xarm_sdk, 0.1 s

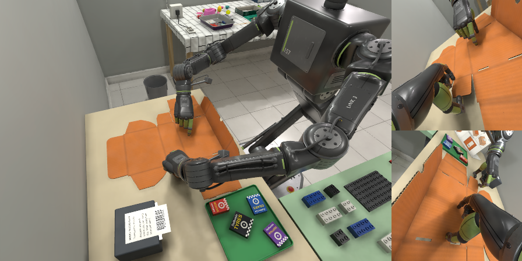R 509 -31 796, 1 0 -100, 26 97 0, 48, tips 16 3 124, 15 90 124, 6 44 74, -10 40 66, -21 39 59. L 606 176 803, 4 -14 -99, -26 95 -15, 28, tips 15 -17 107, 16 -75 108, 6 -44 74, -10 -40 66, -22 -39 60. Base. Camera 683 554 1415, -23 -65 -73, -94 33 1
right.set_servo_cartesian([509.5, -31.0, 796.0, 179.9, 0.7, 165.2])
right.set_gripper_position(429)
right.move_thumb(16.1, 3.2, 123.6)
right.move_index(14.9, 89.6, 124.3)
right.move_middle(6.0, 43.8, 74.0)
right.move_ring(-9.7, 40.2, 66.0)
right.move_little(-21.1, 39.4, 59.2)
left.set_servo_cartesian([605.8, 175.8, 803.0, -171.6, 0.1, -164.7])
left.set_gripper_position(248)
left.move_thumb(15.5, -16.6, 107.3)
left.move_index(16.2, -75.4, 107.9)
left.move_middle(6.1, -43.7, 74.0)
left.move_ring(-9.7, -40.3, 66.1)
left.move_little(-21.5, -38.6, 59.7)
base.move(0.0, 0.0, 0.0)

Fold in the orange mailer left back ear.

right.set_servo_cartesian([506.3, -31.7, 778.4, 179.8, 0.2, 165.4])
right.set_gripper_position(294)
right.move_thumb(15.1, 15.4, 123.6)
right.move_index(15.9, 86.9, 124.9)
right.move_middle(6.1, 43.8, 73.9)
right.move_ring(-9.8, 40.3, 66.5)
right.move_little(-20.9, 39.3, 59.1)
left.set_servo_cartesian([605.4, 160.6, 818.2, -171.3, -0.2, -164.8])
left.set_gripper_position(208)
left.move_thumb(18.8, -20.8, 104.8)
left.move_index(16.0, -75.5, 107.9)
left.move_middle(6.1, -43.7, 73.9)
left.move_ring(-9.7, -40.6, 66.3)
left.move_little(-21.3, -38.5, 59.6)
base.move(0.0, 0.1, 0.0)
